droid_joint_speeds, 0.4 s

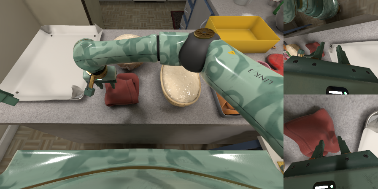R joints 86 -15 -99 70 103 -96 115, 418 154 55, 16 1 -99, -5 100 1, 43. L joints 54 109 -49 131 145 -88 20, 276 372 203, 1 -35 -94, 47 83 -30, 40. Torso joints 380. Base. Head 0 60. Camera 118 1 499, 50 0 -87, 0 -100 0

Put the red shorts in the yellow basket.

[0.14, -0.03, -0.16, 0.33, -0.37, 0.02, 0.45, 0.61, 0.00, 0.00, 0.00, 0.00, 0.00, 0.00, 0.00, 0.64, 0.000, 0.000, 0.000, 0.000, 0.00, 0.00]
